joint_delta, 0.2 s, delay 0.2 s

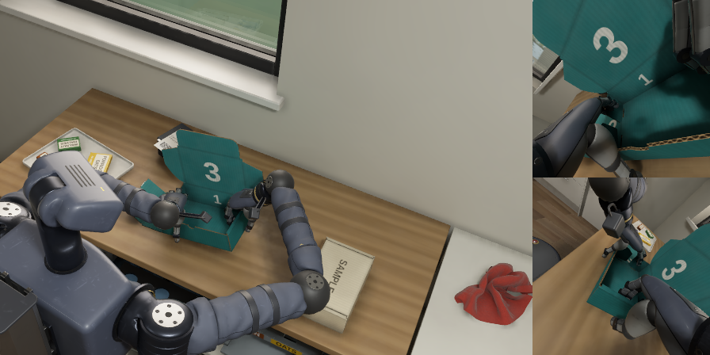R joints 79 35 -77 83 105 -73 -50, 553 -95 880, 1 -6 -100, -7 100 -7, 27, tips 15 27 125, 24 69 126, 6 70 126, -10 40 61, -22 40 56. L joints 66 23 -84 114 22 -115 106, 508 84 828, 17 9 -98, -85 -48 -19, 96, tips 16 20 118, 21 -113 119, 4 -117 120, -12 -114 118, -29 -112 97. Torso joints 602. Base. Camera -409 -649 2160, 64 33 -70, 52 -85 8

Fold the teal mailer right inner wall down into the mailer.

R513503503495510483501487t500500500i500498500m500496499r500500505l501499503 L499499499497499495503500t500500500i500500500m488488494r508510502l500500500 B500500500
